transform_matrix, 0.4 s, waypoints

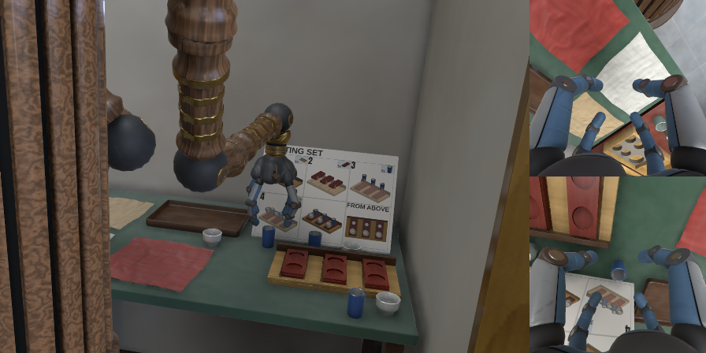R 696 -164 105, 0 0 -100, 41 91 0, 104, tips 0 -61 179, 62 0 178, -1 62 178, -62 0 179. L 449 301 199, 0 -1 -100, -98 -18 0, 79, tips 0 50 179, 49 0 179, 0 -49 179, -49 0 179. Base. Camera -587 -576 617, 91 31 -28, 34 -94 6
right matrix: -0.912 0.409 -0.002 0.696 0.409 0.912 -0.002 -0.164 0.001 -0.003 -1.000 0.105; gripper: 0.104; thumb: 0.000 -0.061 0.179; index: 0.062 0.000 0.178; middle: -0.001 0.062 0.178; ring: -0.062 0.000 0.179
left matrix: 0.182 -0.983 0.002 0.449 -0.983 -0.182 -0.006 0.301 0.007 -0.001 -1.000 0.199; gripper: 0.079; thumb: 0.000 0.050 0.179; index: 0.049 0.000 0.179; middle: 0.000 -0.049 0.179; ring: -0.049 0.000 0.179
base: 0.000 0.000 0.000

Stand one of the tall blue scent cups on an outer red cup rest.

right matrix: -0.840 0.543 -0.002 0.707 0.543 0.840 -0.006 -0.153 -0.001 -0.006 -1.000 0.103; thumb: 0.000 -0.062 0.179; middle: -0.001 0.061 0.178; ring: -0.062 0.001 0.179
left matrix: 0.182 -0.983 0.002 0.449 -0.983 -0.182 -0.006 0.301 0.006 -0.001 -1.000 0.199
